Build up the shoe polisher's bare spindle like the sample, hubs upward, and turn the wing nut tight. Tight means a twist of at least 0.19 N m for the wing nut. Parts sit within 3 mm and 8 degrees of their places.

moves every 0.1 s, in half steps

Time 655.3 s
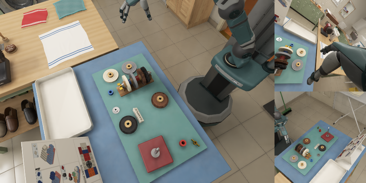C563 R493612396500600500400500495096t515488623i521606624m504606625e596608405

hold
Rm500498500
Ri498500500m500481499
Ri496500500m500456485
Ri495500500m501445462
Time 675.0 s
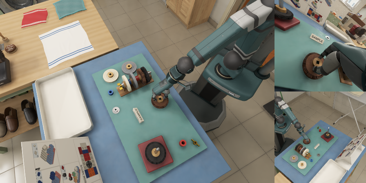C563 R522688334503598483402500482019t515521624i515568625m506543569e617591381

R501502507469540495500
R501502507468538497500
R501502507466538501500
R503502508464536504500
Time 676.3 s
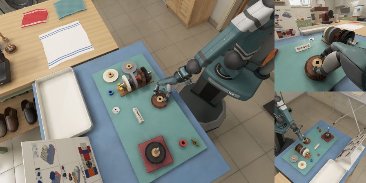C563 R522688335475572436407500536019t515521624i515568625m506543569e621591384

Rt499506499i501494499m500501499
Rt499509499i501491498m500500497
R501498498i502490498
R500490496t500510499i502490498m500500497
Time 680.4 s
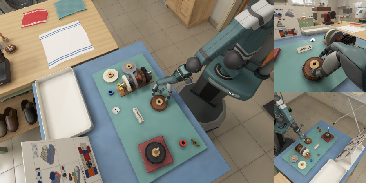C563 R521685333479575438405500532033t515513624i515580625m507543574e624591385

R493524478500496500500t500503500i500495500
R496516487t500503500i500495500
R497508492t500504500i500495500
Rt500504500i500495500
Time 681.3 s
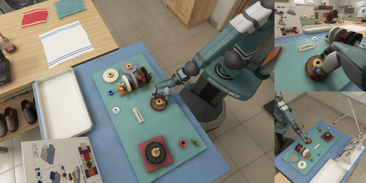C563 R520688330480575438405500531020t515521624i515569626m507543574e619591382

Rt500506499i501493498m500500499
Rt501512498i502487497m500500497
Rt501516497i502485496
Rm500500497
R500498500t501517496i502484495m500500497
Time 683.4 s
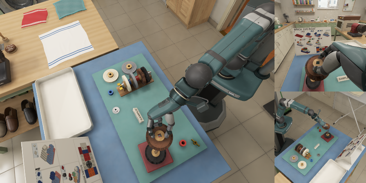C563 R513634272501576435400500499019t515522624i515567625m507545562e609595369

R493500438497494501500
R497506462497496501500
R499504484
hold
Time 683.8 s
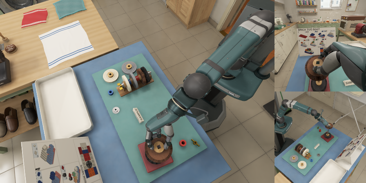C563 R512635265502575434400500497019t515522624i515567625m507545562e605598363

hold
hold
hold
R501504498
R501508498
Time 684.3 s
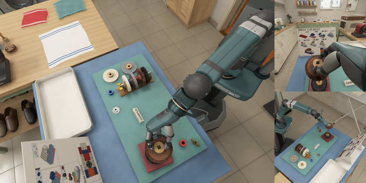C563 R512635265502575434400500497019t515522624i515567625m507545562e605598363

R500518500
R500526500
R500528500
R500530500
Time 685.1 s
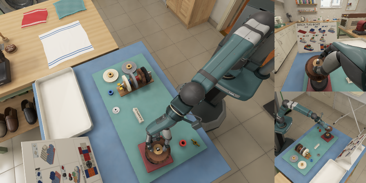C563 R512649265502575434400500497019t515522624i515567625m507545562e604598363

R500560500
R500566500
R500570500
R499570502
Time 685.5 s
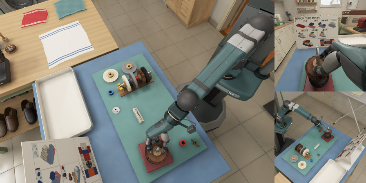C563 R512662265502575434400500497019t515522624i515567625m507545562e602600361

R499562502t503516497
R500552500
R500534500
R500518500
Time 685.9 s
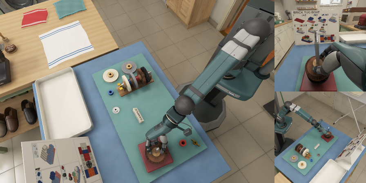C563 R512673265502575434400500497019t516522624i515567625m507545562e599601358

R500506500
hold
hold
hold
R503494508t501509498i501492498
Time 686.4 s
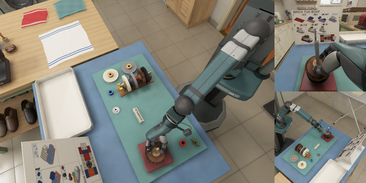C563 R512674265502575434400500497019t516522624i515567625m507545562e599602358

R511486519t500499500i500499500
R527478536500502500500t500498500i500502500
R547474553t499494500i500502499
R569482559t499489500i500511500m500499503
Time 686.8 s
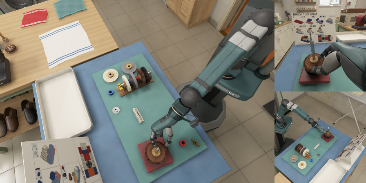C563 R519669273501575434400500498023t516519624i515570625m507545563e605597364

R580498559498498499500t499488500i500515500m500499507
R588514551t500492500m500498507
R589530541498496499500t500496500m500500506
R577546525498494499500m499500505
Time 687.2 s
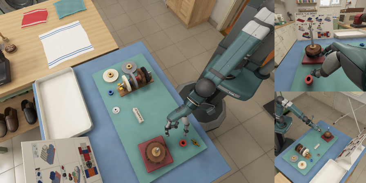C563 R538673284503574432400500496039t515510624i515584625m507543571e618592375

R559552512498494499500
R538544501m500500503
R520528497
R508514497500498500500
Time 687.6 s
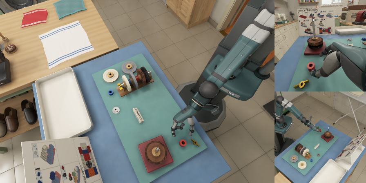C563 R544681284505573432400500493039t515509624i515584625m506543574e619592376

hold
hold
hold
R501506494t500505500i500495500
R500514487500498500500
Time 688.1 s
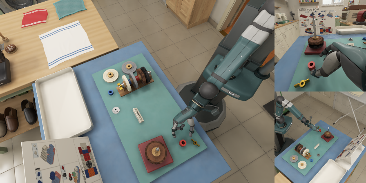C563 R545682284505573432400500492036t515511624i515581625m507543574e619592375

R500522478500496500500i500495500
R503528472500496500500t500504500i500495500
R503528472500496500500i500495500
R502524479t500504500i500495500
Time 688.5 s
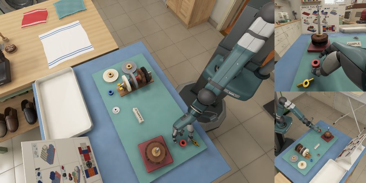C563 R545688278507573432401500489028t515516624i515575625m507543574e614594369

R503516486500498500500t500504500i500495500
R502508492t500504500i500496500
R500504496t500504500i500496500
Rt500504500i500496500
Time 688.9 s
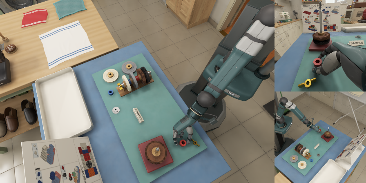C563 R545690276508573432401500488021t515520624i515570625m507543574e612595367

Rt500504500i500496500
Rt500504500i500496500
Rt500504500i500495500
Rt500504500i500495500
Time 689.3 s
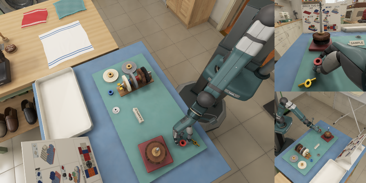C563 R545690276508573432401500488015t515524624i515565625m507543574e612595367

Rt500505500i500495500
Rt500503499i500497499
Rt500509498i501491497m500500498
Rt501515496i502486495m500500497
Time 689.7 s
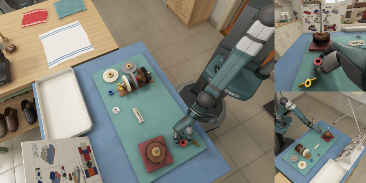C563 R545690276508573432401500488013t515525624i515564625m507543573e612595367

R500498500t501516496i502486495m500500497
R500486500t501517496i502485496m500500497
R498470499m500500497
R494440499m500500497
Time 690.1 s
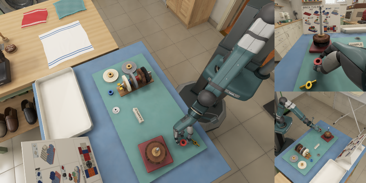C563 R545686276508573432401500489012t515526624i515564626m507543570e614594368

R487412495500502500500m500500497
R475392492
R464384486500504500500t501515496i503485495m500500497
R453384483500504500500
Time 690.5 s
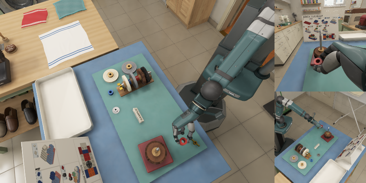C563 R539662274506573432400500491012t515526624i516564626m507544566e619592375

R443386480500506500500m500500497
R430398478500506500500
R421410474500508500500
R418432472499508502500m500501499
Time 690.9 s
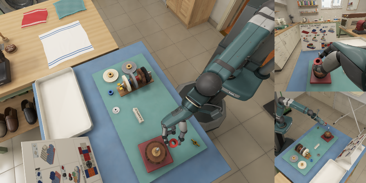C563 R526643270504573432400501495012t515526624i516563625m507543564e614593371

R421454474499506502500
R440478481499506502500
R461494489
R481500497
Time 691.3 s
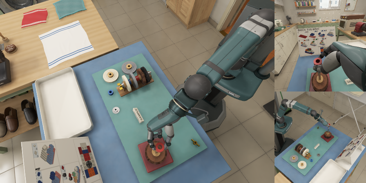C563 R512637265501573432400500498012t515526624i516563625m507544563e606597364

hold
hold
hold
R500504500
R501510498
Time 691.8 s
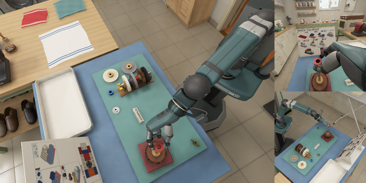C563 R512637265501573432400500499012t515526624i516563625m507544563e605597364

R501518498
R500526500
R500530500t502516496m500501499
R500532500
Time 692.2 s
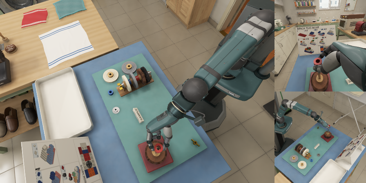C563 R512642265501573432400500499013t515526624i516563625m507545563e605597364

R500532500
R500534500
R500542500
R500552500
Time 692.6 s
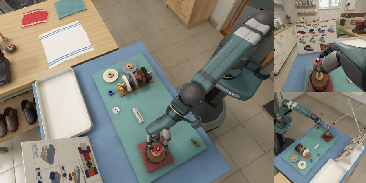C563 R512650265501573432400500499013t516526624i516563625m507545562e604598363

R500562500
R500568500
R500566500
R500556500
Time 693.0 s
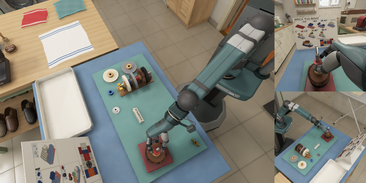C563 R512664265501573432400500499013t516526624i516563625m507545562e602600361

R500538500
R500518500
R499506502
hold
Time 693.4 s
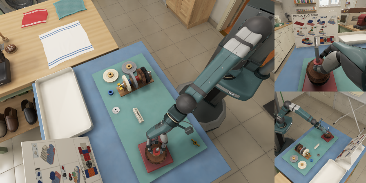C563 R512669265501573432400500499013t516526624i516563625m507545562e600600359

hold
hold
R499494511500502500500t501508498i500492498
R496484525500504500500t501500500i500499500
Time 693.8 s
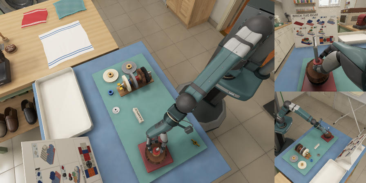C563 R512669266500573432400500499014t517525625i516564626m507545562e601600360

R492470552498508499500t499498500i500502500
R488460581498514499500t499497500i501504500
R485458600496518500500t499490500i500512500m500500502
R481462609496520500500t499481500i499522500m500499506
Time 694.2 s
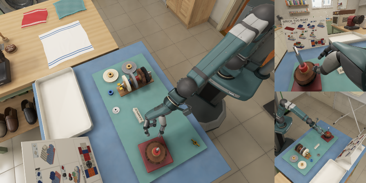C563 R509661284493571430401500510024t516519625i516571626m507545563e607596369

R476466618495522502500t499484500i499519500
R476470622495524502500m499500506
R475476624495526502500m499500506
R475482624495526502500t500499500m500499505
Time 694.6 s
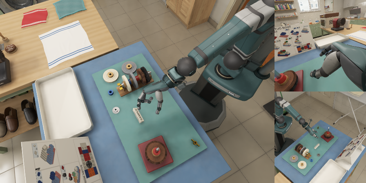C563 R504655309479568429404500528045t515506625i515587626m506544572e615592379

R474488626495528502500
R473492628495528502500m500499502
R473498628495528502500m500500501
R473504628495530502500
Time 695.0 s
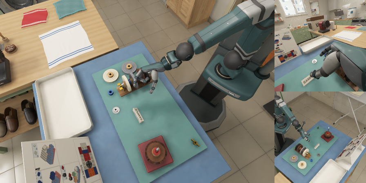C563 R499653332466564431410500544044t515506625i515587626m506543574e622591384

R473508628494530504500
R473514628496530504500
R474522626496528504500
R475530624496528504500
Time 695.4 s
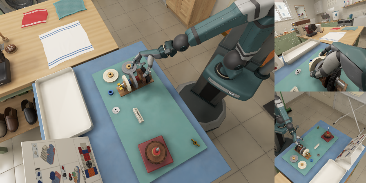C563 R493656361449560438423500564044t515506625i515587626m506544574e623591386

R476538622496528504500
R475548620496528504500
R476560613497526505500
R479572604497522505500
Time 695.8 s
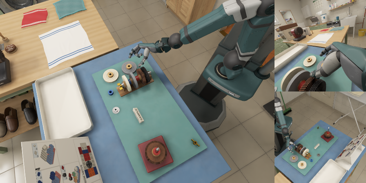C563 R488667385436556447436500577044t515506625i515587626m506544574e616591387

R484578584497518505500
R488576563498514504500
R494560539499508502500
R498538521499504502500
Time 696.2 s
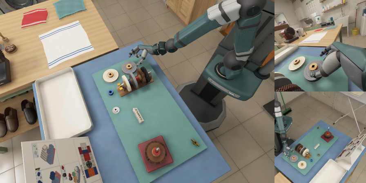C563 R485681396430553452443500582044t515506625i515587626m506544574e604595390

R502518510
hold
hold
hold
R493504496t500503500i500496500
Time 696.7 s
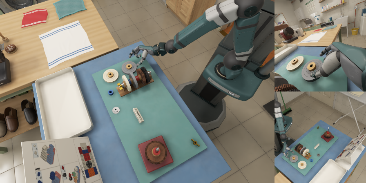C563 R485682396430553452444500583044t515506625i515587626m506544574e602595391

R487510491
R479518485500496500500i500496500
R473520482500496500500t500502500i500496500
R473520482500496500500t500503500i500495500
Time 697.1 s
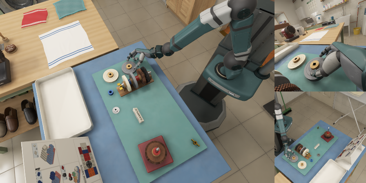C563 R481686393431553450441500581038t515509625i515581626m506544574e596597391

R477516484500496500500i500495500
R486512488t500503500i500495500
R492506494t501503500i500495500
R497502496t501503500i500495500
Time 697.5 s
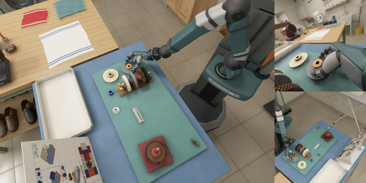C563 R478688391432553449440500580032t515512625i515575626m506544574e592599390

Rt500504500i500494500
R500500500t500504500i500494500
Rt500505500i500494500
Rt500505500i500494500
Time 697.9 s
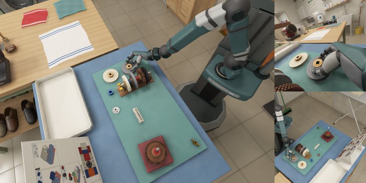C563 R478688391432553449440500580024t516517625i515568626m506544574e592599390

Rt500505500i500494500
R498500499504498496500t500505500i500494500
R498498499508494488500t500504499i500496499m500500499
R496496498517490480500t500505499i501496498m500500497
